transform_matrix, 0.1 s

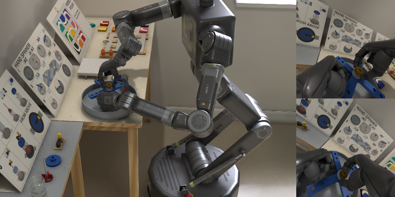R 454 52 111, 0 0 -100, 95 -32 -1, 24, tips 14 27 124, 24 67 125, 6 65 125, -10 41 57, -22 41 51. L 467 85 74, -15 -85 -50, -99 17 0, 0, tips 21 -44 80, 17 -49 125, 6 -44 74, -10 -41 66, -22 -39 60. Base. Camera 570 1677 1162, -15 -81 -57, -98 18 0
right matrix: 0.322 0.947 -0.005 0.454 0.947 -0.322 0.002 0.052 0.000 -0.005 -1.000 0.111; gripper: 0.024; thumb: 0.014 0.027 0.124; index: 0.024 0.067 0.125; middle: 0.006 0.065 0.125; ring: -0.010 0.041 0.057; little: -0.022 0.041 0.051
left matrix: -0.089 -0.985 -0.145 0.467 -0.495 0.171 -0.852 0.085 0.864 -0.004 -0.503 0.074; gripper: 0.000; thumb: 0.021 -0.044 0.080; index: 0.017 -0.049 0.125; middle: 0.006 -0.044 0.074; ring: -0.010 -0.041 0.066; little: -0.022 -0.039 0.060
base: 0.000 0.000 0.000

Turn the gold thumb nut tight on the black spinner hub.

right matrix: 0.320 0.947 -0.004 0.454 0.947 -0.320 -0.002 0.052 -0.004 -0.003 -1.000 0.111; gripper: 0.028; thumb: 0.015 0.025 0.124; index: 0.024 0.070 0.125; middle: 0.006 0.066 0.125; little: -0.021 0.041 0.052
left matrix: -0.089 -0.984 -0.153 0.464 -0.494 0.177 -0.851 0.083 0.865 -0.001 -0.502 0.073; index: 0.019 -0.040 0.121; ring: -0.010 -0.040 0.067
